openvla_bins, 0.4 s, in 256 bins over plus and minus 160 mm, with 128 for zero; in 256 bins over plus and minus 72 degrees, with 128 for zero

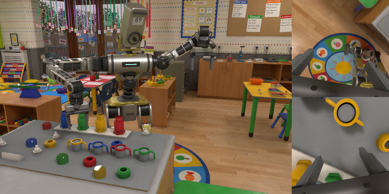R -351 147 1197, -3 94 33, -87 14 -48, 78. L 329 -172 1360, 0 96 27, -98 6 -20, 110. Base. Camera 571, 0 -96 -27

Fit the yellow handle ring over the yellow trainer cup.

135 154 77 123 129 126 180 128 128 128 128 128 128 255 128 128 128
